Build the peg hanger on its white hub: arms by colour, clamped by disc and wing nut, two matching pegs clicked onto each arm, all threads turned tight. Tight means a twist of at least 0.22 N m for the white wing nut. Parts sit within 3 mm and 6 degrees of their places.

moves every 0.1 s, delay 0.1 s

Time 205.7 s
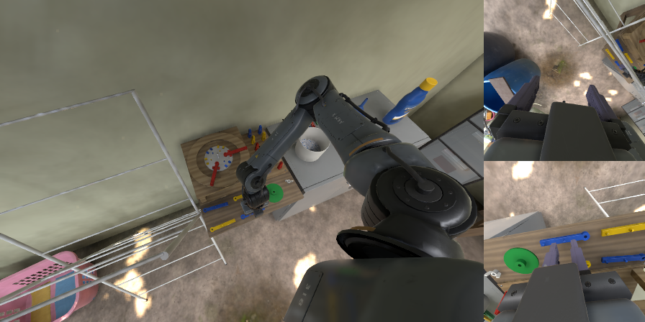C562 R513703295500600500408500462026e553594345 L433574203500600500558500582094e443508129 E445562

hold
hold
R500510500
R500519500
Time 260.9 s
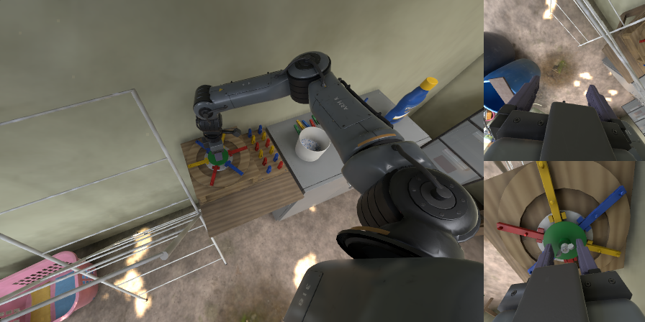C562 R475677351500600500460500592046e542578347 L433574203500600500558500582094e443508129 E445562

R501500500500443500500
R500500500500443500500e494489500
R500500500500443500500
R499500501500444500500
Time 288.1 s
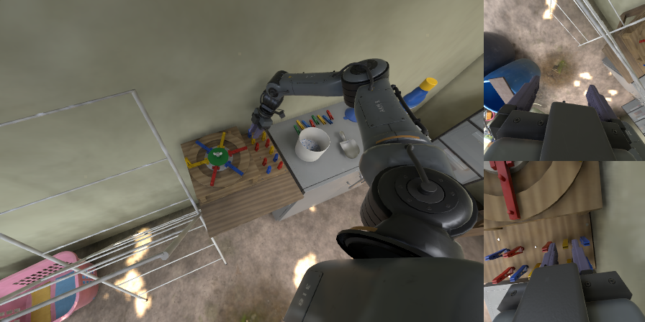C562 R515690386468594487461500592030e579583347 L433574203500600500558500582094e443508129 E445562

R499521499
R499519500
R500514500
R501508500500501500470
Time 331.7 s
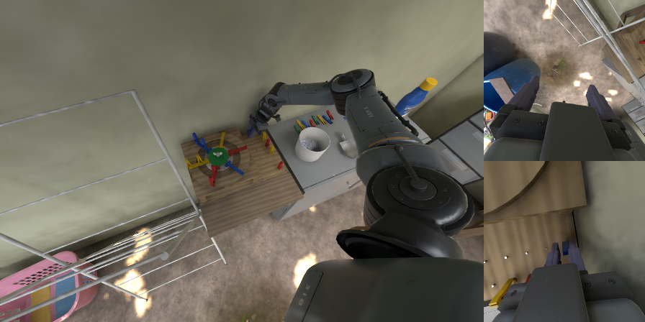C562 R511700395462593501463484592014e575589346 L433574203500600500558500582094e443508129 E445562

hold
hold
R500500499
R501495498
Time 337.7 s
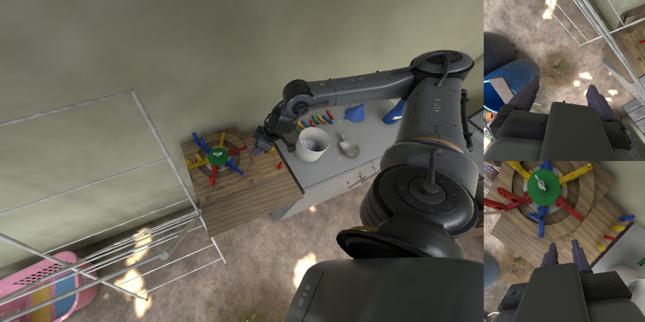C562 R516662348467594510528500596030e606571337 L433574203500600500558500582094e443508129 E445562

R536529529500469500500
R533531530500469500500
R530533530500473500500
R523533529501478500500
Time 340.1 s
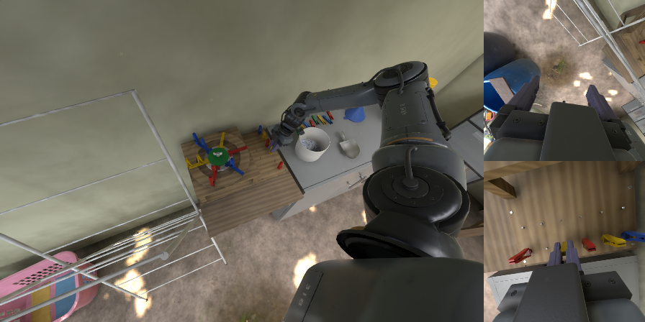C562 R537700370468594487463500593012e598580341 L433574203500600500558500582094e443508129 E445562

hold
R501499500
R500494500
R499487500500501500500
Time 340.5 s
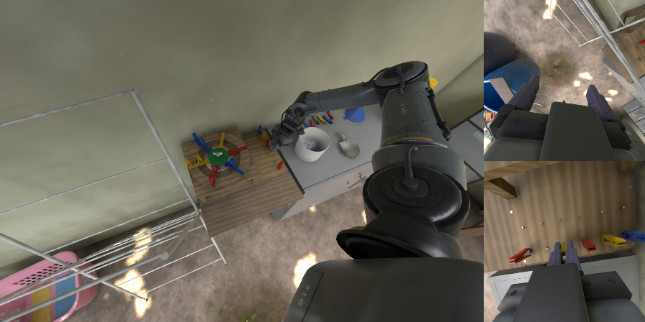C562 R538699370468594487463500593011e598580341 L433574203500600500558500582094e443508129 E445562

R498477501500506500500
R494469503500512500500
R483466505499523500500
R470466508499534500500
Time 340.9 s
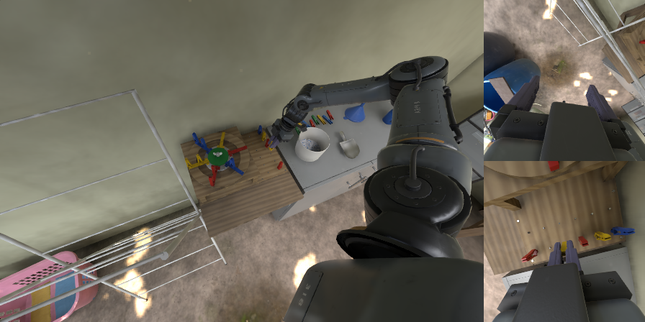C562 R535688371467594492476500597011e602576339 L433574203500600500558500582094e443508129 E445562

R463471509500540500500
R462477510500542500500
R462481510500543500500
R464484510500544500500e473506514
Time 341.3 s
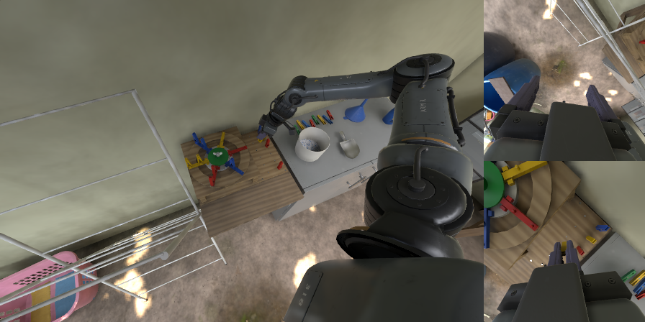C562 R520676375468594512536500593011e602574339 L433574203500600500558500582094e443508129 E445562

R464486509500545500500
R463485510500545500500
R463488509500544500500
R461488508500543500500
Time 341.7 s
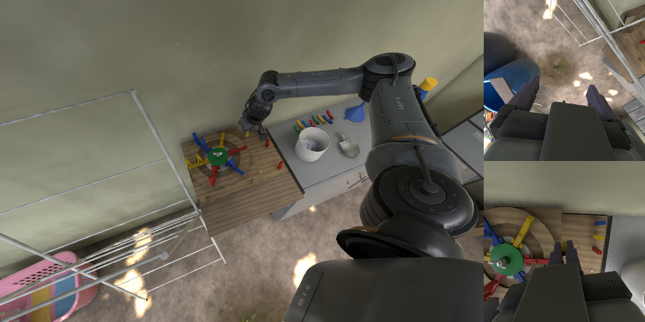C562 R504670379483594529586500551011e587577345 L433574203500600500558500582094e443508129 E445562

R459489508500540500500
R459491508500535500500
R463494506500525500500e444516496
R471498505500515500500e458522492
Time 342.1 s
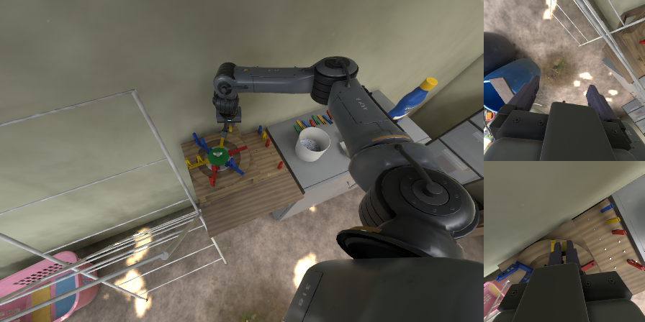C562 R486665383500594534600500498011e559582349 L433574203500600500558500582094e443508129 E445562

R484504502500507500500e476517493
R492505501e489509496
Re496503499
R499501500500500500500
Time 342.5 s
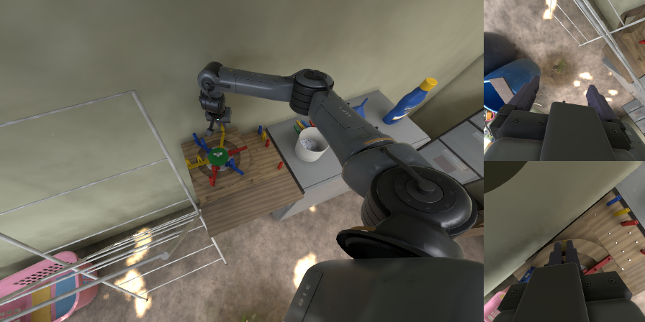C562 R479667384504594534599500488011e546589346 L433574203500600500558500582094e443508129 E445562

hold
hold
R501505500
R501511500
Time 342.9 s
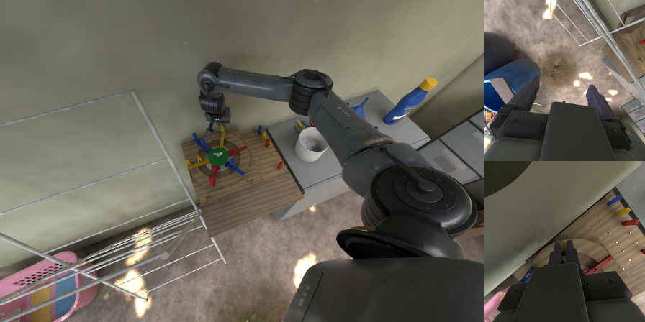C562 R479667384504594534599500488011e546589346 L433574203500600500558500582094e443508129 E445562

R500512500
R500511500
R500513500
R500515500
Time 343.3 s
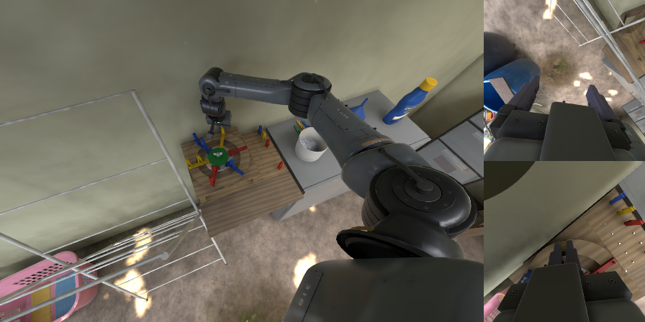C562 R479671384504594534599500488011e546591345 L433574203500600500558500582094e443508129 E445562

R500515500
hold
R501510499
hold
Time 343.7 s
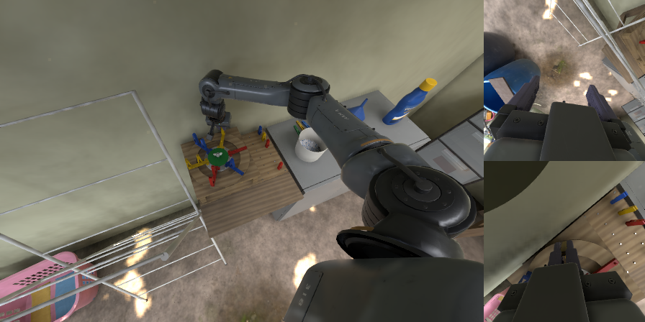C562 R479673384504594534599500488011e545592345 L433575204500600500558500582094e442508128 E445562

R501509499
R501503499
R501498499
R501497499
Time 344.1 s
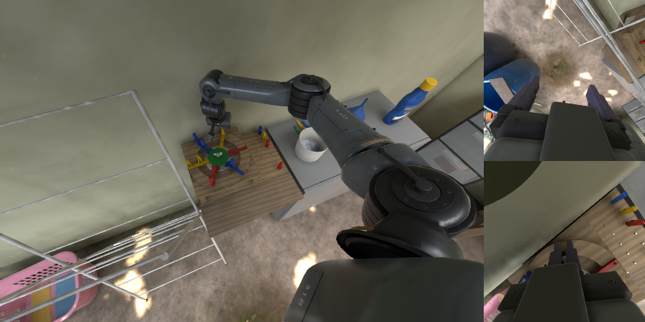C562 R479673384504594534599500488011e545592345 L433574203500600500558500582094e443508129 E445562

R500497500
hold
hold
R500500500
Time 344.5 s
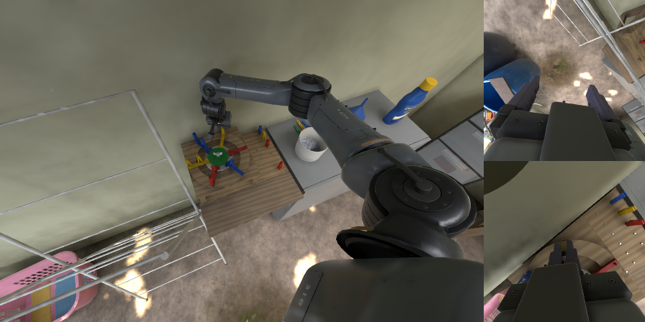C562 R479672384504594534599500488011e546592345 L433574203500600500558500582094e443508129 E445562

R500502500500500500519
hold
hold
hold
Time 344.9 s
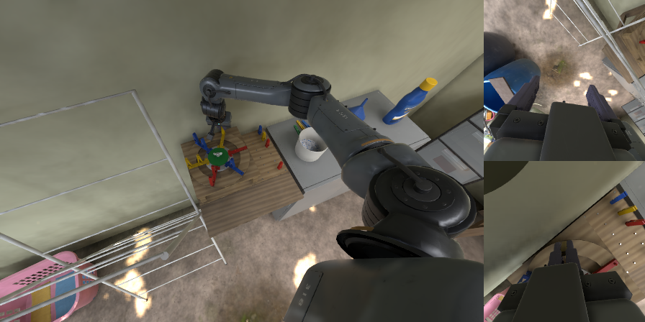C562 R479673384504594534599500488011e546592345 L433574203500600500558500582094e443508129 E445562

hold
hold
R500498500
R500490500500499500500
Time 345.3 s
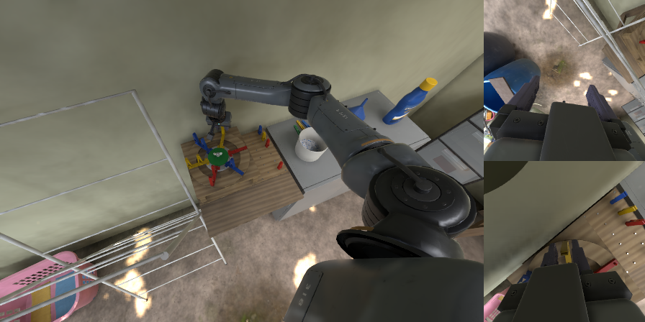C562 R479672384504594534599500488030e546592345 L433574203500600500558500582094e443508129 E445562

R500480500500496500500
R500467501500488500500e513480507
R503457502500479500500e522467510
R515455504500470500500e540466509
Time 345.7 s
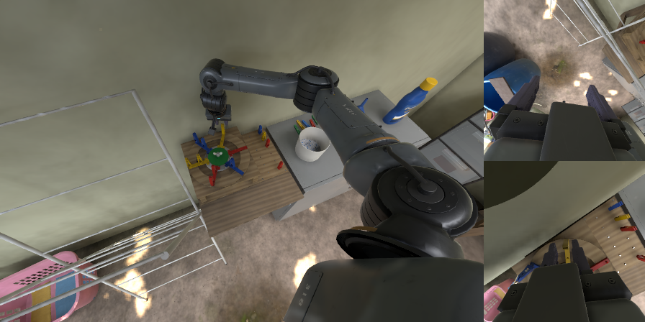C562 R479661384499594535600500501030e549587347 L433574203500600500558500582094e443508129 E445562

R527461506500464500500e556473505
R538480507500460500500
R544498507499458500500
R545512507499457500500
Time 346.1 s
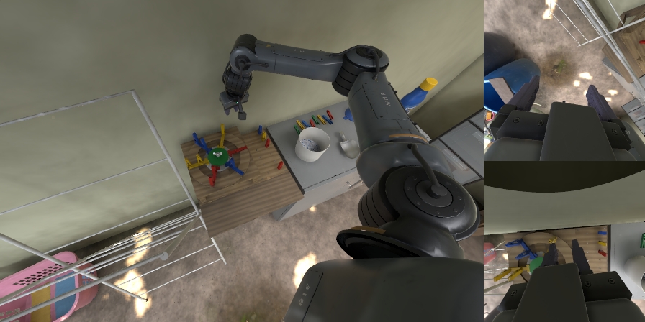C562 R492648386481594529584500554030e571576349 L433574203500600500558500582094e443508129 E445562

R543520508500456500500
R541527506501456500500
R540531505500457500500
R538535505500458500500
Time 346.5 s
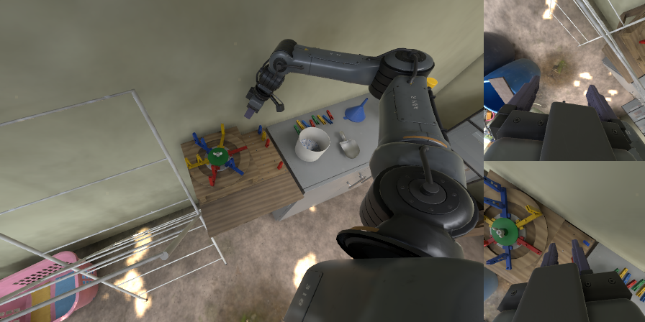C562 R511658389468594511534500594030e593574343 L433574203500600500558500582094e443508129 E445562

R536539505501459500500
R530544504501463500500
R524546502500470500500
R515541501500479500500
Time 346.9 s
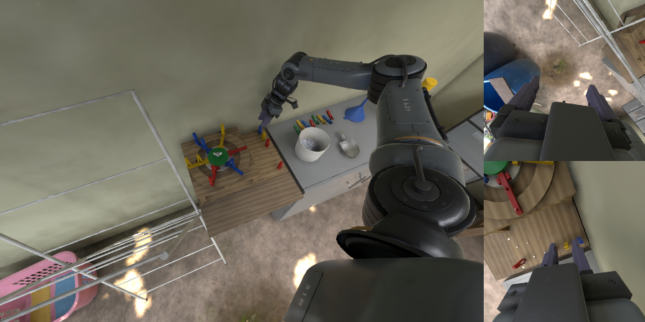C562 R526676391467594492477500597030e592577343 L433574203500600500558500582094e443508129 E445562

R508533501500488500500
R503523500501495500500
R501513500
R501505500
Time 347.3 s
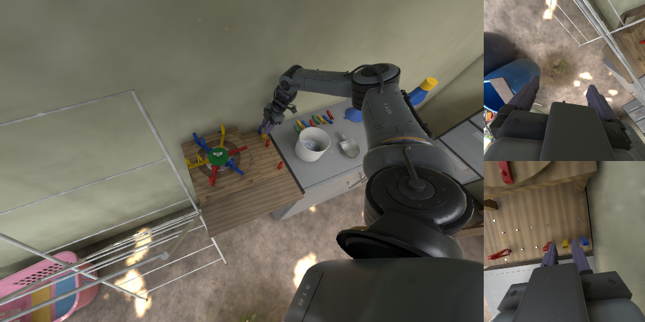C562 R529689391468594487461500592030e585584345 L433574203500600500558500582094e443508129 E445562

hold
R499500500
hold
R500502500
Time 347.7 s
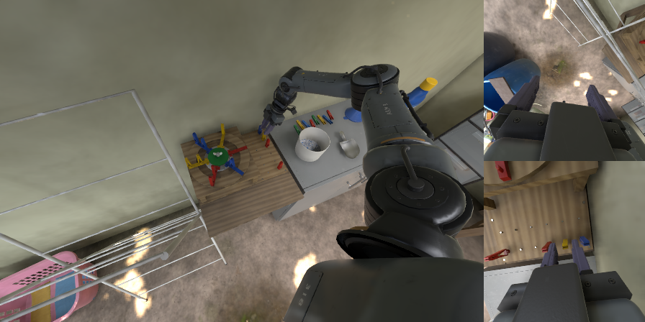C562 R529689391468594487461500592030e585584345 L433574203500600500558500582094e443508129 E445562

R500509500
R500517500499501500500
R499520500
R500519500
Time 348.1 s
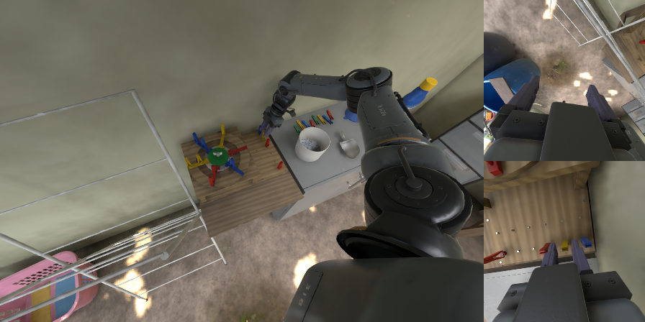C562 R529694391468594487462500593030e583587345 L433574203500600500558500582094e443508129 E445562

R500514500
R500508500501500500470
hold
hold
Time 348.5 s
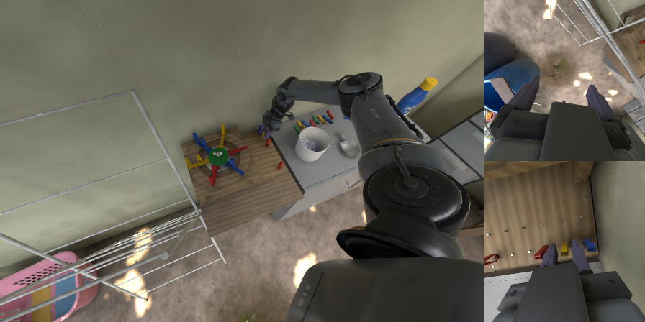C562 R529700391468594487462500593030e580590345 L433574203500600500558500582094e443508129 E445562

R500500500
hold
hold
R500499500
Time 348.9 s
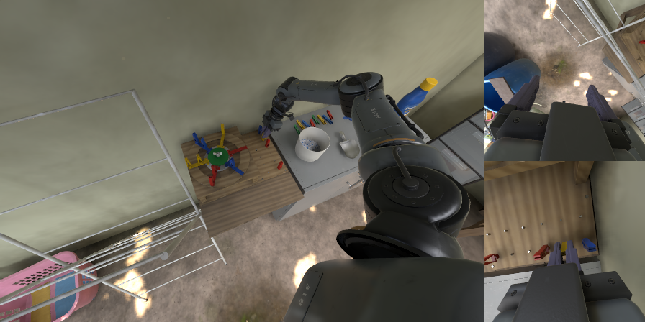C562 R529700391468594487462500593011e580590345 L433574203500600500558500582094e443508129 E445562

R500494500
R500487499
R501477494
R501468487
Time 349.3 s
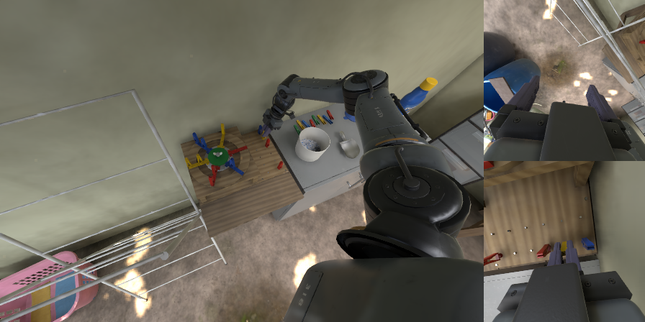C562 R529696391468594487462500593011e582588345 L433574203500600500558500582094e443508129 E445562

R498458476
R493452467499497500500
R488453466499482500500
R486458469499465500500
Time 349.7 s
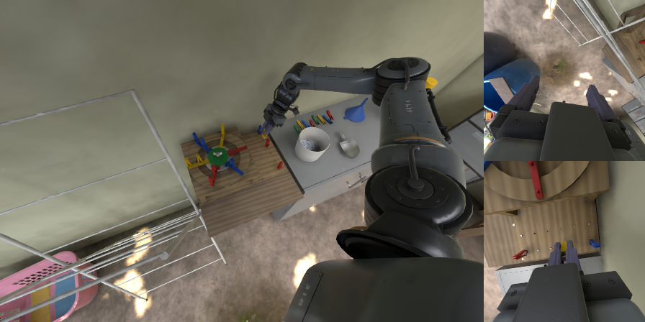C562 R527677380469594486458499591011e595578342 L433574203500600500558500582094e443508129 E445562

R484463473499455500500e478496510
R485469477499453499500e467497513
R487476483499459499500e467497510
R490483488499467500500e471493510
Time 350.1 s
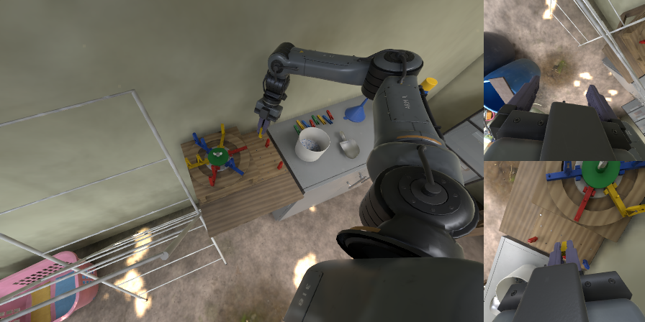C562 R521662369484594470412500547011e589576345 L433574203500600500558500582094e443508129 E445562

R491485490499470500500e472484508
R491484491500468500500e470474507
R489483492500464500500e465468506
R488482492500461500500e460467503
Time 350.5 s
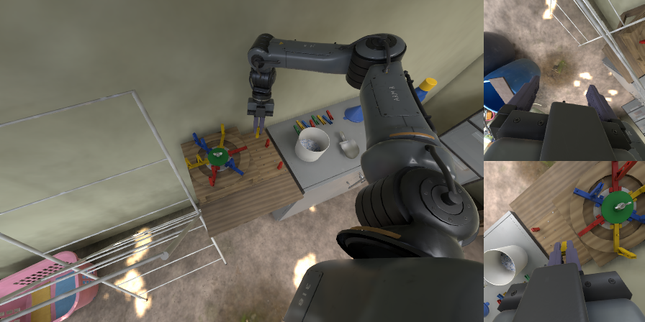C562 R517655364500594466400499500011e576569348 L433575204500600500558500582094e443508129 E445562

R487480492500456499500e457465499
R485480493500452500500e454466496
R483481495500451500500e455468492
R481482496500450500500e458473490
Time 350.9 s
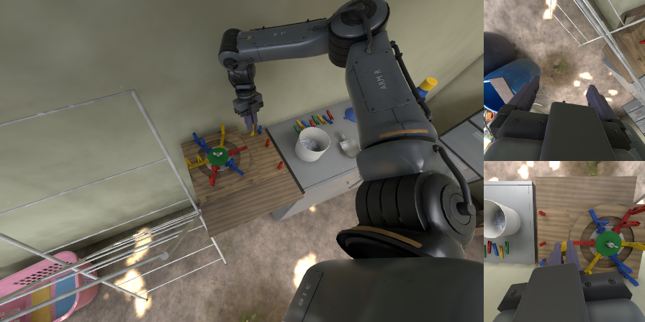C562 R511646361521594473423499437011e558554348 L433574203500600500558500582094e443508129 E445562

R478484498500450500500e463478488
R475487501501450500500
R472492504501450500500
R471498506500450500500
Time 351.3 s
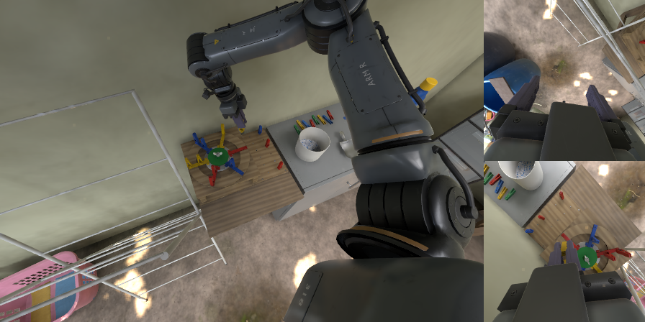C562 R501639361534594496488500401011e541543343 L433574203500600500558500582094e443508129 E445562

R471507510500450500500
R473516512500450500500
R477525513500451500500e494509501
R481531513500451501500e507520510
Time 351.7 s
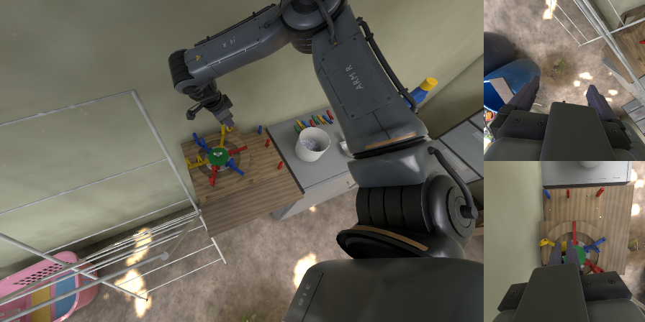C562 R488644366528594521560500420011e531541339 L433574203500600500558500582094e443508129 E445562

R486536512499453501500e518531516
R490537510500458501500e523537517
R494534507500469501500e519533513
R497530505500479500500e513525508
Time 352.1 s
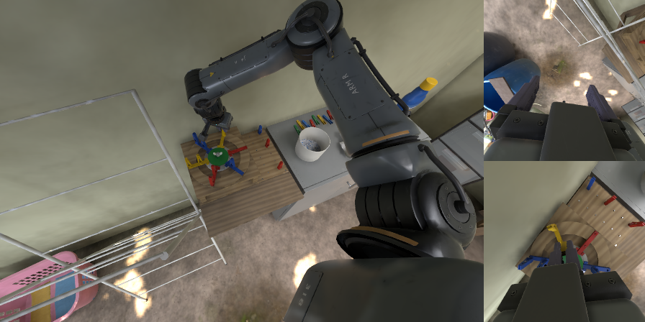C562 R482659370509594533597500474011e536552344 L433574203500600500558500582094e443508129 E445562

R498521503500489500500e509520505
R500513501
R500506500500500501500
R500502500
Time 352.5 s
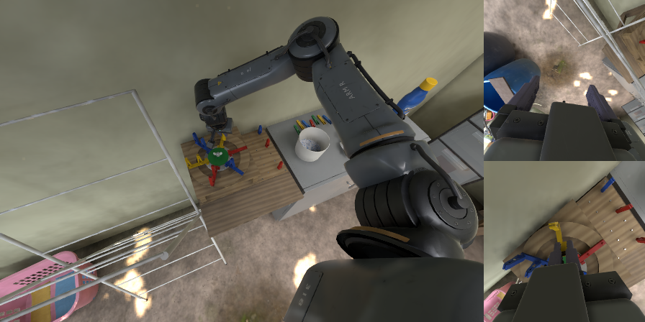C562 R482667371505594534599500488011e540561346 L433574203500600500558500582094e443508129 E445562

hold
hold
R495502501
R490504502
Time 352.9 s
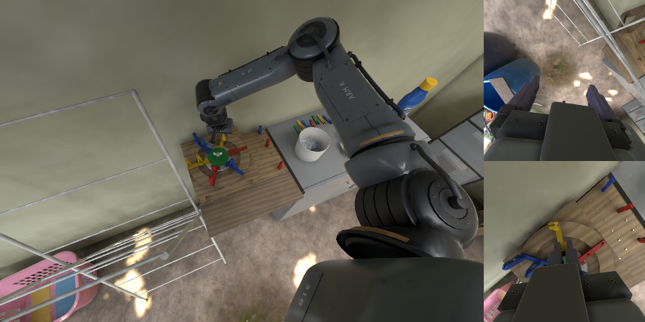C562 R481668371504594534599500488011e540562347 L433574203500600500558500582094e443508129 E445562

R490505501
R494505501
R498506501
R500508500
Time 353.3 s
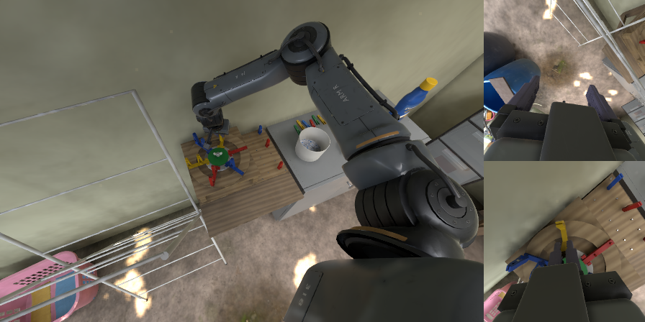C562 R478670372504594534599500488011e536563346 L433574203500600500558500582094e443508129 E445562

R500512500
R500516500
R500515499
hold
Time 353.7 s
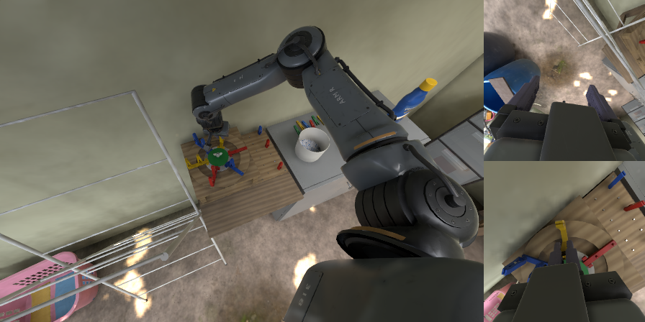C562 R478673372505594534599499488012e535565345 L433574204500600500558500582094e443508128 E445562

hold
R501504499
R501498499
R500497499
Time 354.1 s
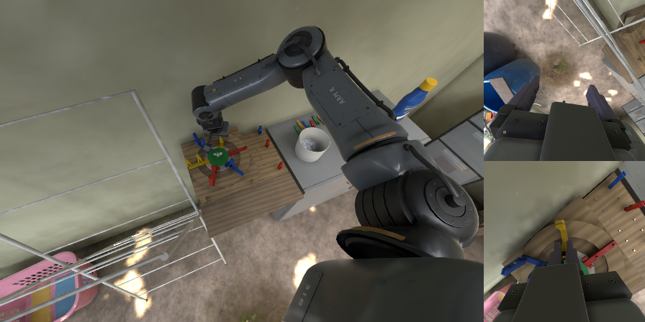C562 R478672372504594534599500488011e535565345 L433574203500600500558500582094e443508129 E445562

R500497500
hold
hold
R500500500
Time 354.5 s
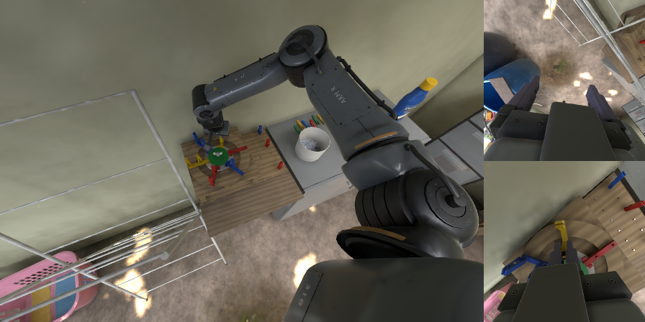C562 R478672372504594534599500488011e535565345 L433574203500600500558500582094e443508129 E445562

R500502500500500500519
hold
hold
hold
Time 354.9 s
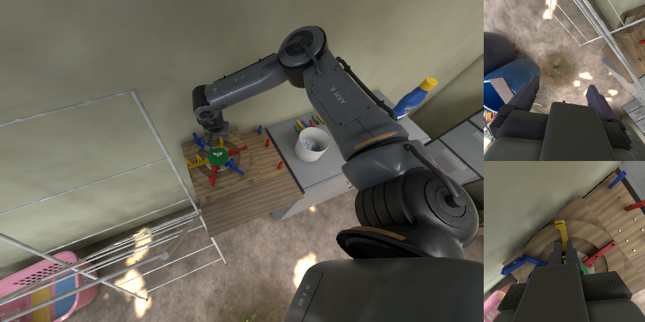C562 R478672372504594534599500488011e535565345 L433574203500600500558500582094e443508129 E445562

hold
hold
R500498500
R500490500500502500500
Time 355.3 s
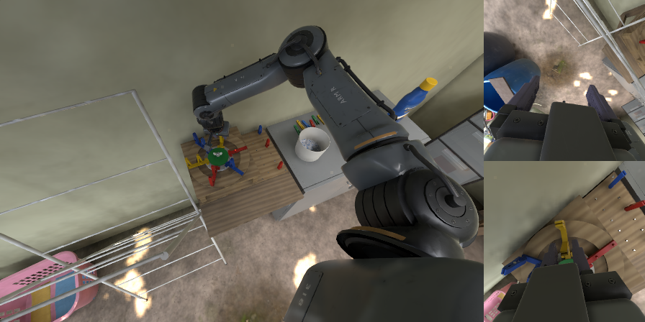C562 R478672372504594534599500488030e535565345 L433574203500600500558500582094e443508129 E445562

R501479501500504500515
R507467505500509501500
R517462510501515503500
R535476519501521504500
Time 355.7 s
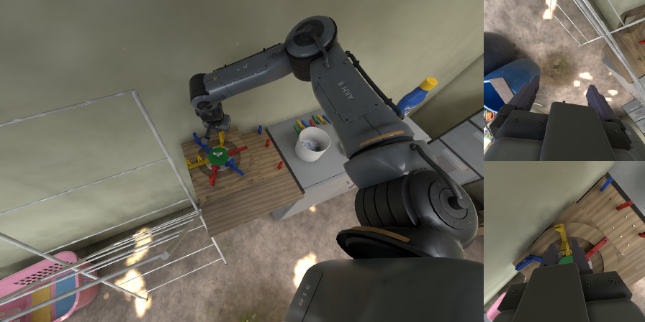C562 R480661373506594534597502477030e538561346 L433574203500600500558500582094e443508129 E445562

R550497527501527504500
R555515529502530505500
R553525529504532505500
R551531528504532504500
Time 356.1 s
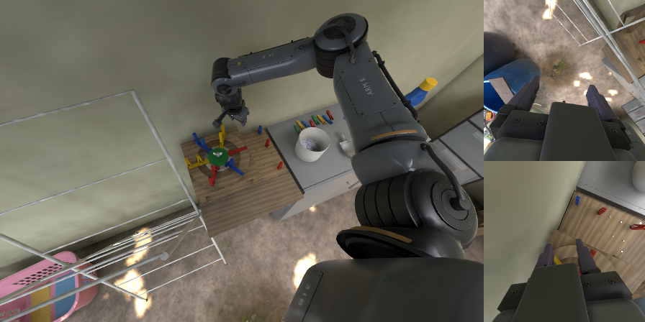C562 R501662385513594533580510440045e553561349 L433574203500600500558500582094e443508129 E445562

R548535526504530503500
R543538523505526503500
R538539520504522502500
R528536515503515501500
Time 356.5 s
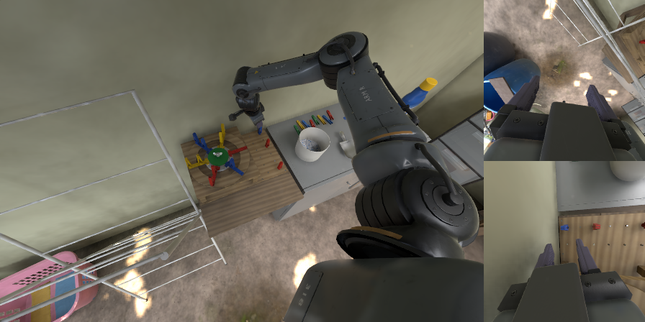C562 R521677395522592531547518413045e560570350 L433574203500600500558500582094e443508129 E445562

R516530509502508501500
R507521504501503501500
R502513501500501500500
R500506500
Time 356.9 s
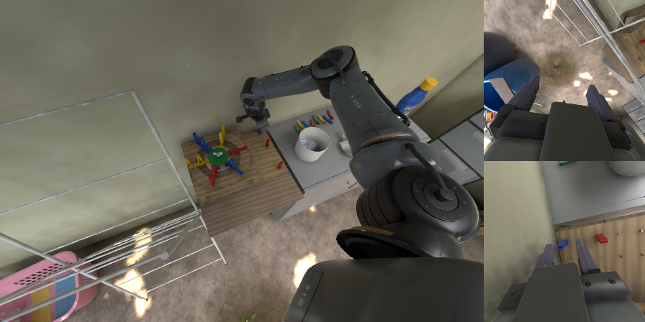C562 R528689399525592530536520409045e559577349 L433574203500600500558500582094e443508129 E445562

hold
hold
R500508502500499500500e501511499
R499517504500498500500e497518498
